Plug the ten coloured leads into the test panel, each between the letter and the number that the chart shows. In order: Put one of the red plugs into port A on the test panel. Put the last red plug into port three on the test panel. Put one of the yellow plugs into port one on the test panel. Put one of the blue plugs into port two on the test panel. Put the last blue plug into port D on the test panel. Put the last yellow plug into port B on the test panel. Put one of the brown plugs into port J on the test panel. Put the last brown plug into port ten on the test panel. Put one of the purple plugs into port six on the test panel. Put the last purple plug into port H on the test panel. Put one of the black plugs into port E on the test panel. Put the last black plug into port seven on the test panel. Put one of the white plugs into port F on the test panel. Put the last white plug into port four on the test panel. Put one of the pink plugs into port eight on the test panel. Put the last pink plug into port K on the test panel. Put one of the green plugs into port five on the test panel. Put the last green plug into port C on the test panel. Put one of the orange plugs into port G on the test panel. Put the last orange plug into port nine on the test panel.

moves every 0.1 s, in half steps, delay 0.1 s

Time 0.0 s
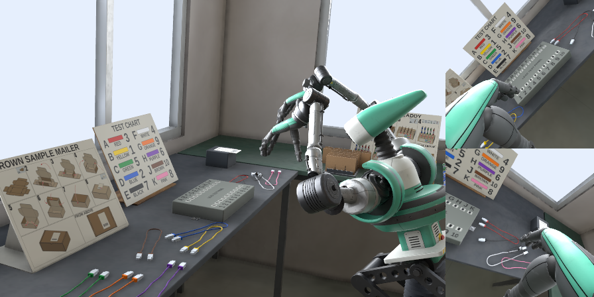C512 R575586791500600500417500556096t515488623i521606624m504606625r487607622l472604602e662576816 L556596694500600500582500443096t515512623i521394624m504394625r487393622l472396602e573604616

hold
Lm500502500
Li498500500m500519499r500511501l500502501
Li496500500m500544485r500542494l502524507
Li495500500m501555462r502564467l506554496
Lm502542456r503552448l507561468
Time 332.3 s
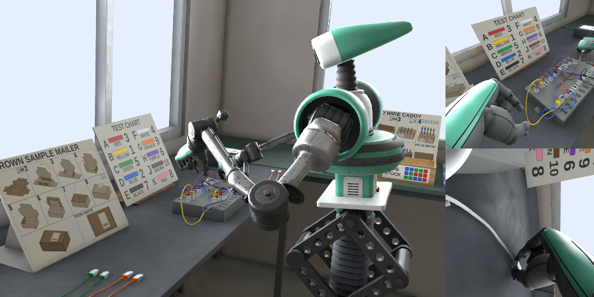C512 R516655824504576565401494514001t513535625i516559626m507543574r490540566l479539560e613578788 L490608670533587537574501432009t515470624i515436625m506456574r490460566l479461559e535601571

Rt503505498i501495498
Rt503510496i502490496m500500498r500500498l500501498
Rt504515494i503485493m500500497r500500497l501500497
Rt503515495m500500497l501500497
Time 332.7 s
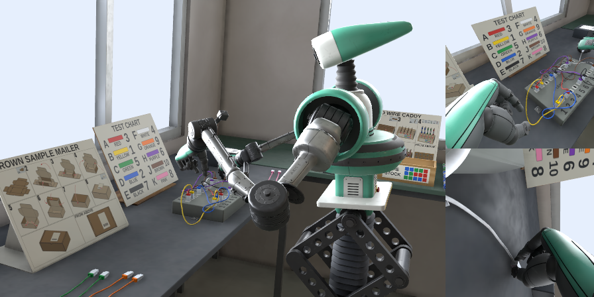C512 R515655824504576565401493514000t513537624i516557626m507543574r490540566l479539559e613578788 L490608670533587537574501432009t515470624i515436625m506456574r490460566l479461559e535601571

Rm500500497r500500497l501501497
Rt502513495m500500497r500500497l501500497
Rm500500497l500500498
R502504498498502498500m500500497r499500497l500500498
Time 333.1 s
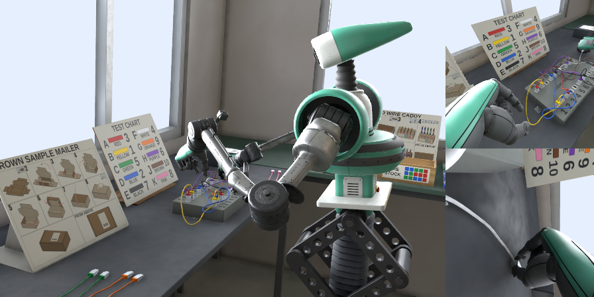C512 R515655824504576565401493514000t514538624i516557626m507544569r491540562l479540555e613578788 L490608670533587537574501432009t515470624i515436625m506456574r490460566l479461559e535601571

hold
Rm500500497r500501497l500501498
R502502500
R502484500m500500497r500501498l500501498
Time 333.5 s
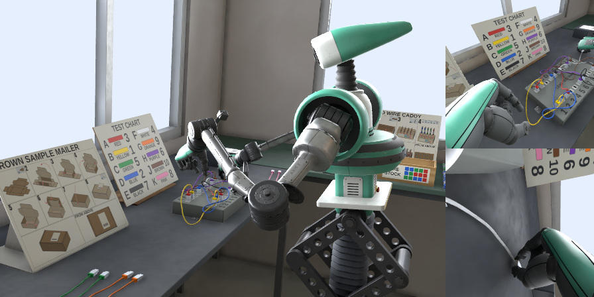C512 R515655824505576565401494515000t513538624i516557626m507544566r490540559l479540553e613578788 L490609670533587537574501432009t515470624i515436625m506456574r490460566l479461559e535601571

R502462498498498500500
R503430488496494501500t502511497i501487496m500501498r499501498l500501499
R507408473490490501500t502507498i501491497l500501499
R513394447478482499500t502506499i501492498m500501500r500502499l500501500
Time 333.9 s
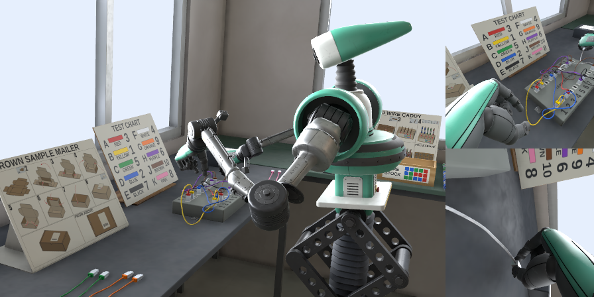C512 R516648823503577564401494513000t513538624i517556625m507544563r490541557l478541551e616574789 L490609671533587537574501432009t515470624i515436625m506456574r490460566l479461559e535601571

R515390425468474500500t503509498i502491497
R517388413462470499500t502511497i501490496
R517388409460468499500t502512496i501488496
R517390409460466495500t502513495i502487495
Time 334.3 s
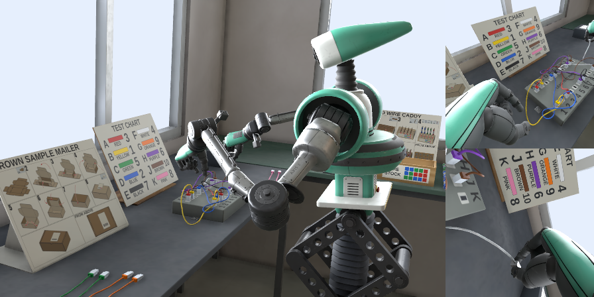C512 R519627809495587548400495498000t514537625i517556626m507545563r490543556l478542551e628563790 L490608670533587537574501432009t515470624i515436625m506456574r490460566l479461559e535601571

R520396406459466493500t503515495i503485495m500500499
R525422392455464488500i503485494
R533452381453460486500
R540486374454458482500
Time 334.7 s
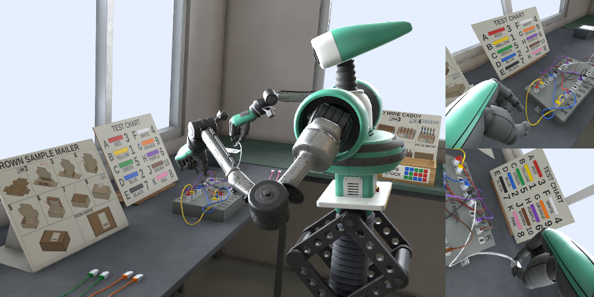C512 R523607789491597521403496476000t513538624i517556626m507545563r490543556l478542551e635557788 L490608670533587537574501432009t515470624i515436625m506456574r490460566l479461559e535601571

R542508374454460480500
R542522372455460476500
R542524370457460472500
R543526368460460469500
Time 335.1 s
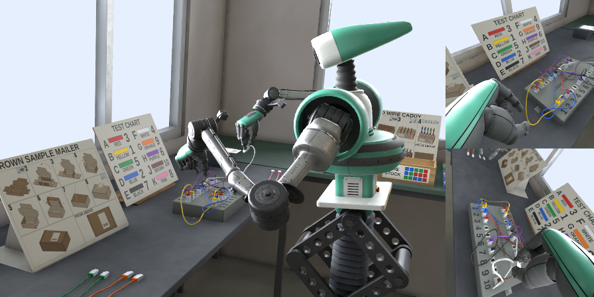C512 R532607763503599490413498451000t513537624i517555626m507545562r490543556l478542551e634558789 L490608670533587537574501432009t515470624i515436625m506456574r490460566l479461559e535601571

R532530373462460467500e434530512
R491540394462458463500e384552510
R443550420465458461500e335568498
R410556446468462464500e316572475
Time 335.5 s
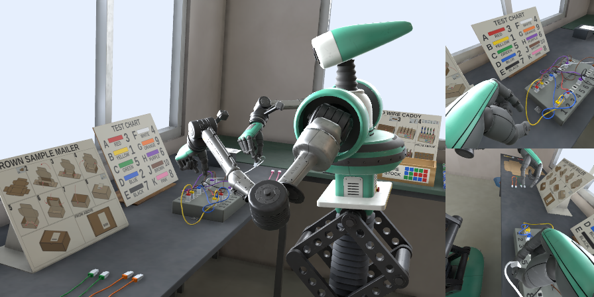C512 R539613737531590470430500428000t513537624i517555625m507545562r490543556l478542551e620564791 L491608670533587537574501432009t515470624i515436625m506456574r490460566l479461559e535600571

R397552469476468467500
R402546482483472472500
R415546483487476476500t505515495i501487495
R427546485490480481500
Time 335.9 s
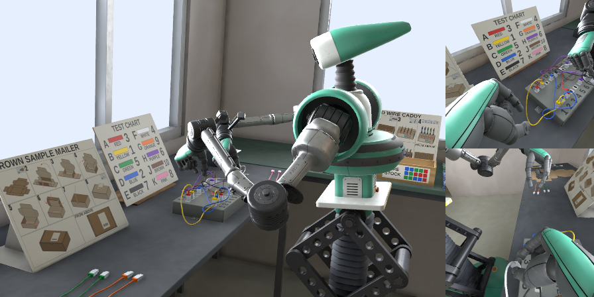C512 R521623729560573466450500414000t513537624i517555625m507545562r490543556l478542551e584577781 L490609671533587537574501432009t515470624i515436625m506456574r490460566l479461559e535601571

R451546490494486487500
R476546497499494494500
R496536501
Rt505514495i502487495
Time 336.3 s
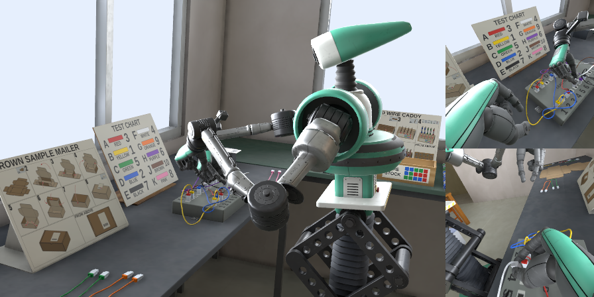C512 R510632727570564469459500409000t513537624i516555625m507545562r490543556l478542551e565583765 L490609670533587537574501432009t515470624i515436625m506456574r490460566l479461559e535601571

Rt505512496i502489496
Rt505508498i501493498
Rt504507498i500495498m500500501
Ri500494498m500500502r500500501l501499501
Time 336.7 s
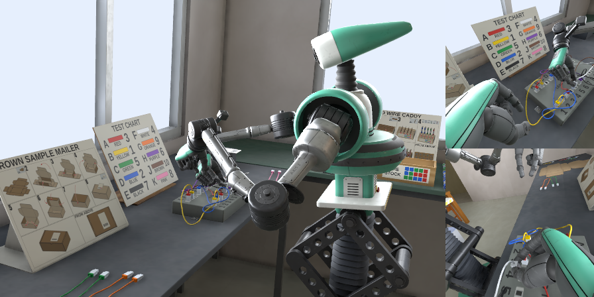C512 R511634727570564469459501409000t514537624i517556626m507545562r490543556l478542551e565584765 L490608670533587537574501432009t515470624i515436625m506456574r490460566l479461559e535601571

hold
R500500500t502507498r500499501
R500506502502504498500
R498514502504508497500
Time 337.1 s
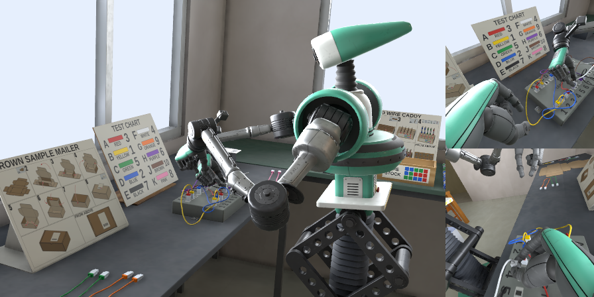C512 R511634727570564469459501409000t515537624i516556626m507545564r490543557l479541552e565584765 L490609670533587537574501432009t515470624i515436625m506456574r490460566l479461559e535601571

R498520502505508495500
R498520500502506496500
R500512500
R500504500
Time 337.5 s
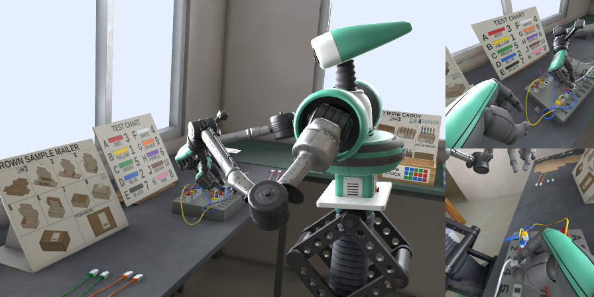C512 R510637727570563467455504411000t515537624i516556626m507545564r490542557l479541552e565585764 L490609670533587537574501432009t515470624i515436625m506456574r490460566l479461559e535601571

hold
hold
R500500500498496502500
R500498500495492505500
R500500500495490507500
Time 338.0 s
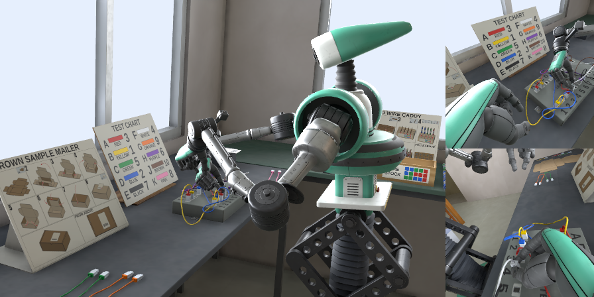C512 R510638727570563467454504411000t515537624i516556626m507545564r490542557l479541552e565585764 L490608670533587537574501432009t515470624i515436625m506456574r490460566l479461559e535601571

R502502500495492505500
hold
hold
hold
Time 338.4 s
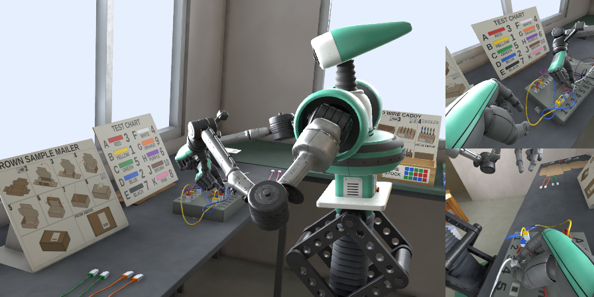C512 R510638727569565469460499409000t515537624i516556626m507545564r490542557l479541552e564585763 L490609670533587537574501432009t515470624i515436625m506456574r490460566l479461559e535601571

R500502500498498500500
R500504500
R500508500498500502500
R500510500
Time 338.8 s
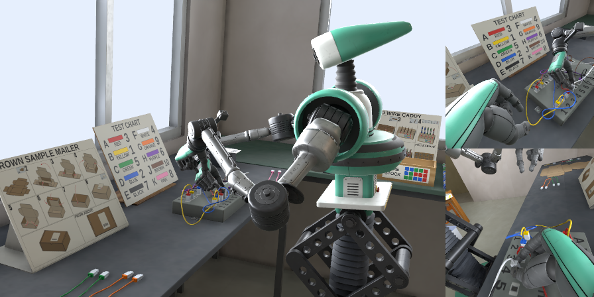C512 R510639727569565469460498408000t515537624i516556626m507545564r490542557l479541552e563586762 L490609670533587537574501432009t515470624i515436625m506456574r490460566l479461559e535601571

R500512500
R500514498t501509497i502491497
Rt501510497i502490497r499501499
R502508500t500512496i502488496m500500499l500501499
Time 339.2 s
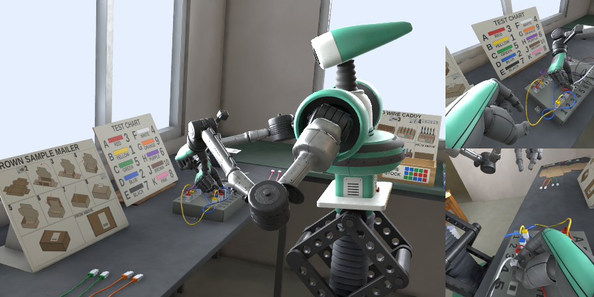C512 R510640727568565468460497408000t516537624i516556626m507545564r490542557l479541552e563586761 L491608670533587537574501432009t515470624i515436625m506456574r490460566l479461559e535601571

Rt500513496i502487495
Rt500514495i502485494
Rt500518493i502482492
Rt502527488i505473487
